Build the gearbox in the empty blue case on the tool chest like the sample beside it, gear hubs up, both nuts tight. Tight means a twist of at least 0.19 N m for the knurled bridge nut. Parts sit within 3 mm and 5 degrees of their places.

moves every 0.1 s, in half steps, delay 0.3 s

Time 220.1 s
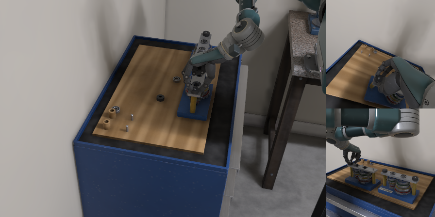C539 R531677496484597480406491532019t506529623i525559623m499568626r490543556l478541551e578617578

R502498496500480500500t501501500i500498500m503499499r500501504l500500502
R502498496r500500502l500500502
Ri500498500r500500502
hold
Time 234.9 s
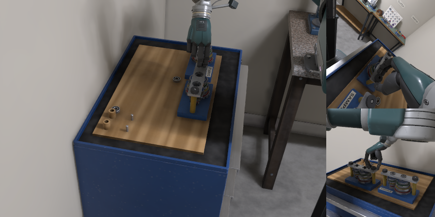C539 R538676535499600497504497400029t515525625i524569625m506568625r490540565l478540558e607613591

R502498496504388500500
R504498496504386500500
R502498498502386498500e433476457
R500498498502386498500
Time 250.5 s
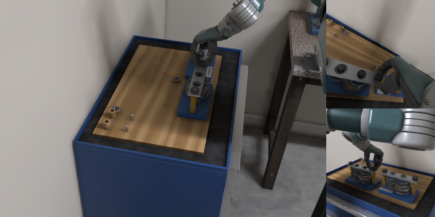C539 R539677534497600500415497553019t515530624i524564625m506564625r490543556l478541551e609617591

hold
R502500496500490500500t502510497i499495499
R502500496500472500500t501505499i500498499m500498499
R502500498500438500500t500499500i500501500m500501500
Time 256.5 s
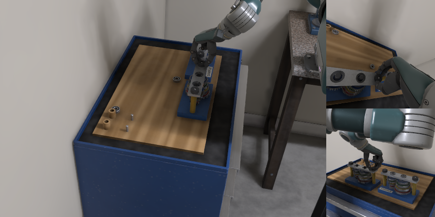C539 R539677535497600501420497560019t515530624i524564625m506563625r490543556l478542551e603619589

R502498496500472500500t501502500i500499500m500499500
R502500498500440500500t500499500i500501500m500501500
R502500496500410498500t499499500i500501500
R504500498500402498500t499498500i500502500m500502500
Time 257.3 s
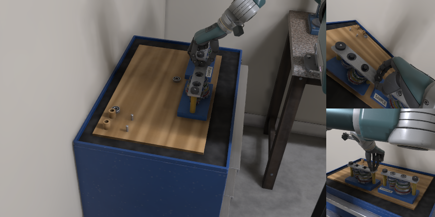C539 R539677535498600500400498508023t515528624i524566626m506566625r490543556l478542551e620614593

R500500498500432500500
R500500498500430500500e484492503
R500500498500428500500
R500498496500424500500i500501500m500501501r500499502l500499501
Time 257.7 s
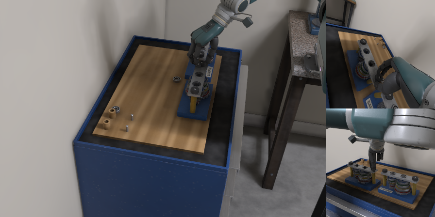C539 R539677535498600499414497449025t515527624i524567625m506567625r490543556l478542551e627612593

R502498494500414500500
R502498494500400500500t500499500r500498506l501498505
R502498496500392498500r500499504l501499503
R500498496500388498500l501499506e397508477
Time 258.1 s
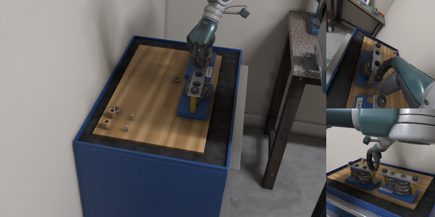C539 R538677535498600498451497413026t515527624i524568625m506567625r490543557l478541551e621611593

R500498496500386498500i499500500r500498504
R500496496500386500500m500501500
R502498496502388498500l500500502e407506459
R502498496502388498500r500500502
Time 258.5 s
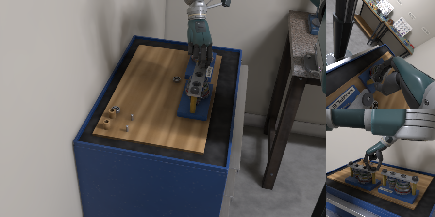C539 R538677535500600497526497403027t515526624i524568625m506568625r490541561l479539556e604614590

R502498496502386500500e423496457
R502500498502386500500e433482459
R502498498504386500500e437454460
R502498498504390500500i500498500m500498500e445434458
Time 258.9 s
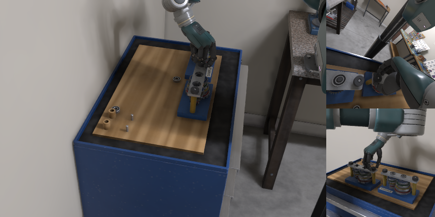C539 R538677534502600497582497443027t515526624i523568625m506569625r490539565l478539559e585615582

R502496498502414500500t500504501i500495500m500495500e466446472
R502498498502448498500i500495500m500495500
R502500500502486500500t500504500i500495500m500495500
R502500500500514500500t500502499i500498499m500499499
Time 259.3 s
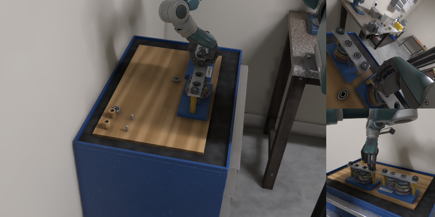C539 R538677534502600500596498528027t515526624i523567625m506568625r490540565l478539559e572606574

R502502500500554500500t501507498i500497499m500497499e515506513
R502502498500590500500t502512497i499495499m500496498r500500497l501500497
R502500498500610502500t502514496i499495499m500495498e542510533
R504500498500614502500i499494498r500500497
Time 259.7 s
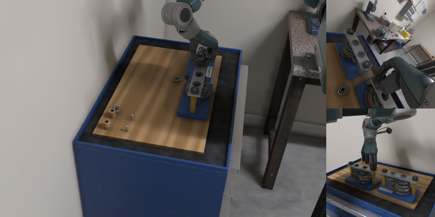C539 R539677534502600500594498533021t514527625i524564625m506564625r490540565l478539559e570604573

R504500498500616502500t502513497i499493498m500493498r500500497l501500498
R504500498498616502500r500500497l501500498
R504500498498616502500t503513497l500500498
R504502498500616502500i499494498r500500497l500500498
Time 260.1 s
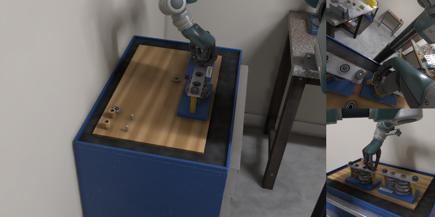C539 R538677534502600499591498458019t514529624i524563625m506564625r490540562l479539556e578606579

R504502498500616502500
R504502498500614502500r500501498l500501498
R504502498500608502500
R504502498500602502500
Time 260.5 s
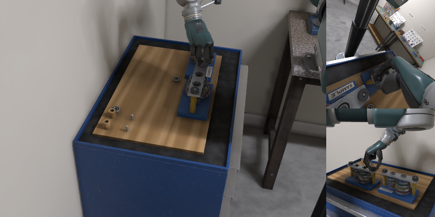C539 R538677535501600497530497405019t514529624i524563625m506564625r490539559l479539554e596609588

R504502498500592502500r499501499l500501499
R504502496500580502500
R504502496500570502500
R504502496500566502500t503512496r500501499l500501499
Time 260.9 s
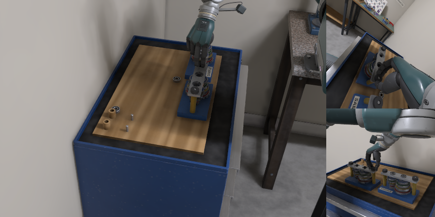C539 R539677535499600497464497407019t514530624i524563625m506564625r491540558l479540552e616609593

R504502496502566500500
R504502496502566500500e506496500
R504502496502566500500t502512497i499492498r500502499
R504500494502570502500e486512499
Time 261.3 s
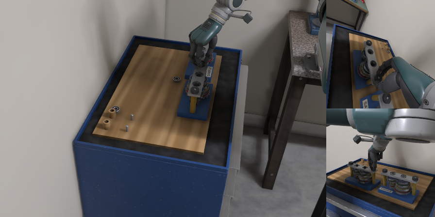C539 R539677535497600497418496443019t515530624i524564625m506564626r490541557l478542551e626609593

R502500494502580502500
R502500496502590502500e444538494
R502500496502600500500
R502500494500608500500
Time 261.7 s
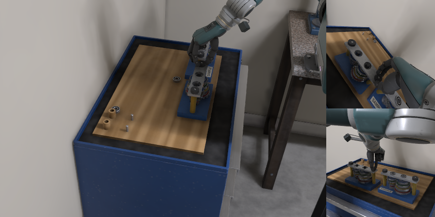C539 R539677535497600499401497489018t515530624i524564625m506564626r490543556l478542551e625610593

R500498494502576502500
R502498496
hold
hold
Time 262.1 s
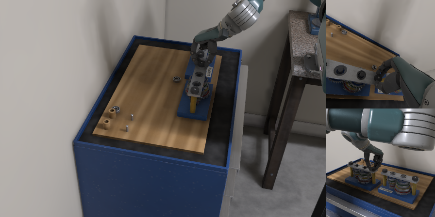C539 R539677535497600500413498549019t516530624i525564625m506564625r490543556l478542551e608618591

R502498498500488500500t502510497i498494498m500495497
R502498498500472500500t500504499i499498499m500498499
R504500498500440498500t499500500i500501500m500501500
R502500498502410498500t499499500m500502501
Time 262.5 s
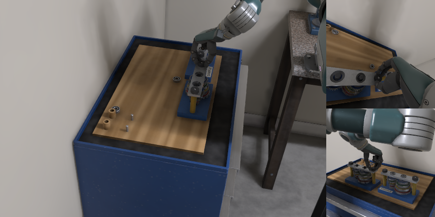C539 R539677535497600501420497560019t516530624i525563625m506564625r490543556l478542551e603620589

R504500498500402500500t499498500i500501500m500502500
R502500496500408500500t500497500i500501500m500502500
R502498496500414500500t500497500i500502500m500503500
R500498496498422500500m500503500
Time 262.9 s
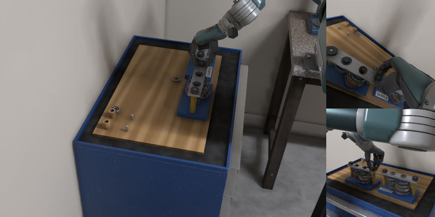C539 R539677535498600501401497516022t516529624i525566626m506565626r490543556l478542551e616616592

R500498498498428502500
R500498498498430502500t500499500
R500500498500428500500m500499500r500499502l500499501
R498498496500426500500i499500500r500498506l501498505
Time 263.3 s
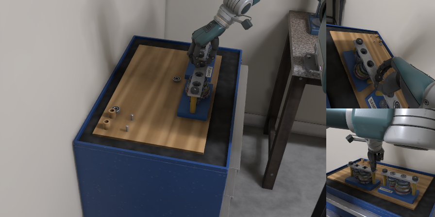C539 R539677535498600499406498465028t516526624i525568626m506569626r490543556l478542551e627612593

R500498496500424500500r500498505l500498504e458500499
R502498496500412500500r500499507l501498506
R500498496500400500500t499500500r500499505
R500500494500392498500r500499504l501499504
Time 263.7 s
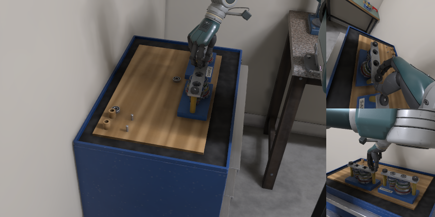C539 R539677535498600498435497424028t516525624i524568626m506569626r490542558l478541552e624612593

R500498496500388498500r500500502
R502498496500386500500r500500501e400506471
R502498496500386500500
R502498496502386498500
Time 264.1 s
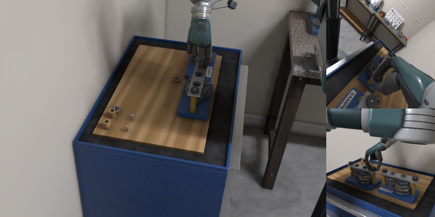C539 R538677535500600497507497400028t515525624i524569626m506568626r490540565l479539559e609614591

R502498496502386498500e411500456
R502498496502386498500
R502498498504388500500e433476459
R502500498504388500500e440448462
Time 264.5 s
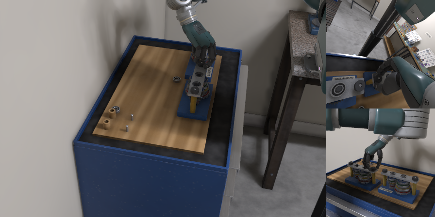C539 R539677534501600497571497429028t515525624i524569626m506568626r490540566l479539559e589616585

R502498498504390500500t500502500i500496500m500497500e449434460
R502498498502418498500t500505500i500493500m500494500e466446472
R502498498502452498500e479464481
R502498500500488500500t500502500i500495500m500495500
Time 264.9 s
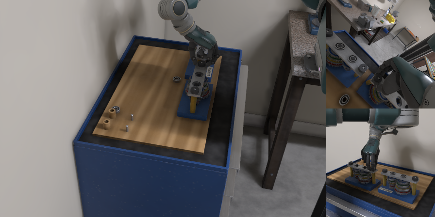C539 R539677534502600499600498502028t515525624i524569626m506568626r490540566l479539559e575610576

R502500498500518500500t501507498i499497498m500497498
R502500498500558502500t501515496i499493497m500494497r500500497l500501498e515506513
R502500498500592502500t502521493i499492497m499492496l501500497
R502500498500610502500e542508533
